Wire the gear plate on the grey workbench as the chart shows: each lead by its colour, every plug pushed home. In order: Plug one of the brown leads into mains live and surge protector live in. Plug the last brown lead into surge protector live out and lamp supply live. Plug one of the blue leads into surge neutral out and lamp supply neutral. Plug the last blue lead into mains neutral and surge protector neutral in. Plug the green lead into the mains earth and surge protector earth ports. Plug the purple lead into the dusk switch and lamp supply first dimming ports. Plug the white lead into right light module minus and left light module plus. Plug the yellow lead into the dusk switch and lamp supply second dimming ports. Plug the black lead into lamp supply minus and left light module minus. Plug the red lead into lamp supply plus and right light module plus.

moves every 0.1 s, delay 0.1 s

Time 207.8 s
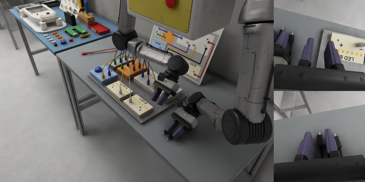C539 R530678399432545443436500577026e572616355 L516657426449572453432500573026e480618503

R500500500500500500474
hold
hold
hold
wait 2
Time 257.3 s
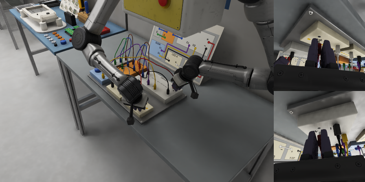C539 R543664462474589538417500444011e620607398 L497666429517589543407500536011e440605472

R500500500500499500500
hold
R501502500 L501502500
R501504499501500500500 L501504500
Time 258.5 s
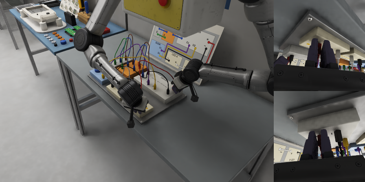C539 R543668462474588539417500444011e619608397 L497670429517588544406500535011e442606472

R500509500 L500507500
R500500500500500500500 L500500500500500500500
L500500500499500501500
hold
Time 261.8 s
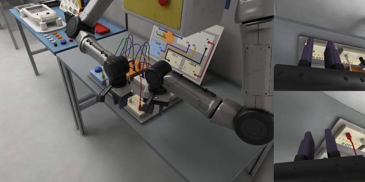C539 R513652405499600499405500532026e579614356 L478653420500600500434500575026e432599486

R473495462489522505500e478485471 L487493501492513511500
R474495465491520505500e484484473 L490494501494511509500
R481496473493515505500 L493496501496508507500
R488497482496510504500 L495498500498505505500
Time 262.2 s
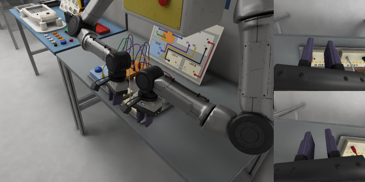C539 R502650389489598486420500560026e570608344 L472650420484598491449500586026e432599491

R494499491498505502500 L498499500499502502500
hold
hold
R500500501500500500500
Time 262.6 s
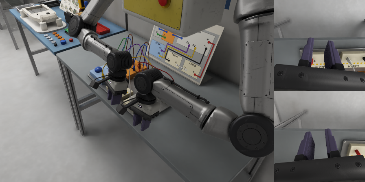C539 R499649385486598484424500565026e568605340 L471649420481598490452500588026e432600491

L500500500
hold
hold
hold
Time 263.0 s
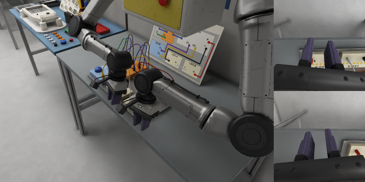C539 R499649385486598484424500565026e568605340 L471649420481598490451500587026e432600491

hold
hold
hold
hold
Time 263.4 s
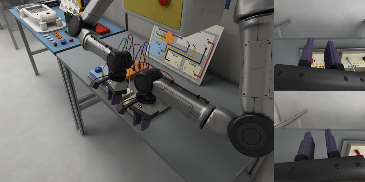C539 R499649385486598484424500565026e568605340 L471649420481598490451500587026e432600491

done
